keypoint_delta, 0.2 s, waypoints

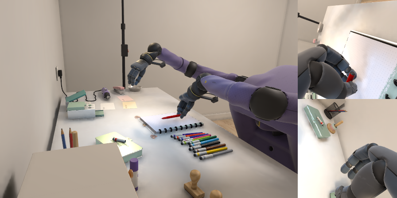R -67 208 1025, -37 93 -2, -47 -21 -86, 25, tips 17 20 105, 26 60 107, 7 60 107. L 152 333 927, -39 92 -9, 19 -1 -98, 3, tips 17 -29 105, 26 -48 106, 7 -48 106. Camera 379, 0 27 96, 100 -2 0

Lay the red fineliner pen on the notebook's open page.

R500500500498499496502501504t500500500i500500500m500500499 L500501500498501504500501496t497487495i500510495m500505498
